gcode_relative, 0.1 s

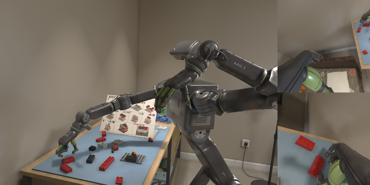R 679 -87 845, 0 -1 -100, 88 48 -1, 33, tips 15 13 109, 15 80 110, 6 44 74, -10 40 66, -21 39 59. L 276 403 1228, 0 0 -100, -100 0 0, 96, tips 15 12 123, 21 -106 124, 4 -106 125, -13 -107 122, -28 -104 102. Base. Camera 567 1095 1410, -23 -96 -18, -97 23 3

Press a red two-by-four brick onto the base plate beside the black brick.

T1 G91 G1 X-0.9 Y1.4 Z-5.4 A0.0 B0.0 C0.3 S33.4
